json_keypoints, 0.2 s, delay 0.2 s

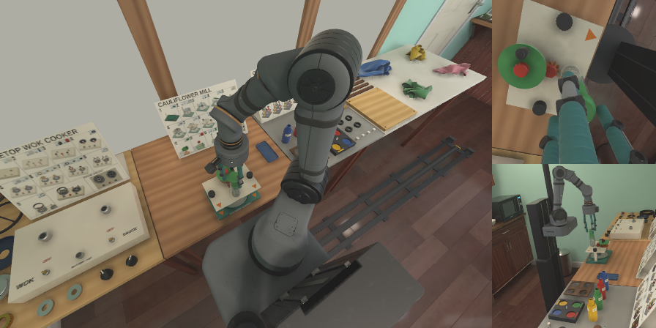R 333 -19 229, 0 0 -100, -50 -87 -1, 60. Base. Head -31 55. Camera 1 132 838, 49 -29 -82, -52 -86 0
{"arm": {"points": [332.6, -19.8, 348.7, 353.1, 15.1, 229.0, 313.3, -53.9, 228.5]}, "base": [0.0, 0.0, 0.000], "head": [-0.543, 0.966]}

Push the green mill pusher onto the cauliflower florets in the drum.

{"arm": {"points": [334.1, -25.4, 384.8, 354.5, 9.5, 265.0, 314.8, -59.5, 264.6]}, "base": [0.0, -0.1, 0.000], "head": [-0.542, 0.966]}
